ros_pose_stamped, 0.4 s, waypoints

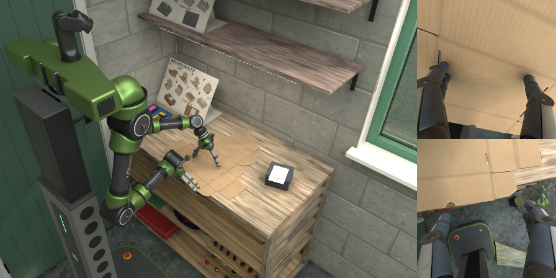R 387 -174 926, 38 -22 -90, -16 -97 17, 126, tips 0 -75 146, 12 74 147, -12 74 147. L 608 -97 877, 0 1 -100, 16 -99 -1, 126, tips 0 77 145, 12 -73 147, -12 -73 147. Camera -544 -1166 2274, 58 53 -62, 67 -74 0
right_pose: {position: {x: 0.3872, y: -0.1735, z: 0.9257}, orientation: {x: 0.973, y: -0.064, z: 0.201, w: 0.098}}
right_gripper: {position: 0.1261}
right_thumb: {thumb_x: 0.0000, thumb_y: -0.0749, thumb_z: 0.1456}
right_index: {index_x: 0.0115, index_y: 0.0737, index_z: 0.1467}
right_middle: {middle_x: -0.0115, middle_y: 0.0736, middle_z: 0.1467}
left_pose: {position: {x: 0.6083, y: -0.0967, z: 0.8767}, orientation: {x: -0.997, y: -0.082, z: 0.000, w: 0.003}}
left_gripper: {position: 0.1261}
left_thumb: {thumb_x: 0.0000, thumb_y: 0.0768, thumb_z: 0.1447}
left_index: {index_x: 0.0115, index_y: -0.0728, index_z: 0.1470}
left_middle: {middle_x: -0.0115, middle_y: -0.0728, middle_z: 0.1470}

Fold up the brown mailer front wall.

right_pose: {position: {x: 0.3694, y: -0.1604, z: 0.9066}, orientation: {x: 0.969, y: -0.066, z: 0.211, w: 0.109}}
left_pose: {position: {x: 0.6004, y: -0.0557, z: 0.8728}, orientation: {x: -0.996, y: -0.087, z: 0.000, w: 0.004}}
left_thumb: {thumb_x: 0.0000, thumb_y: 0.0731, thumb_z: 0.1457}
left_index: {index_x: 0.0115, index_y: -0.0754, index_z: 0.1458}
left_middle: {middle_x: -0.0115, middle_y: -0.0754, middle_z: 0.1458}
